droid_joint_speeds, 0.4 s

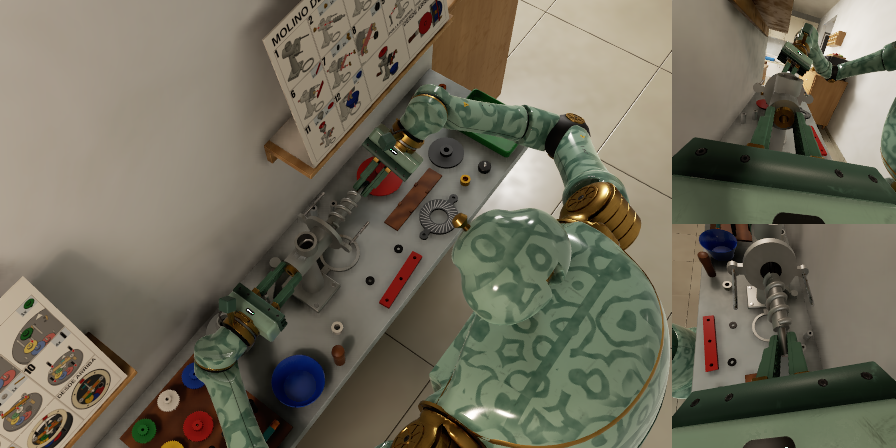R joints 49 48 -33 112 -117 83 -80, 515 -157 951, 25 70 -66, 94 -1 34, 11. L joints 46 37 -42 87 -63 70 -104, 516 80 950, 0 -100 0, -100 0 0, 27. Torso joints 268. Base. Camera -12 465 2315, 34 -34 -88, -79 -61 -7

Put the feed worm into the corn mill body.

[0.07, -0.09, -0.08, 0.01, -0.09, 0.01, 0.10, 1.00, 0.00, 0.00, 0.00, 0.00, 0.00, 0.00, 0.00, 1.00, 0.000, 0.000, 0.000, 0.000]
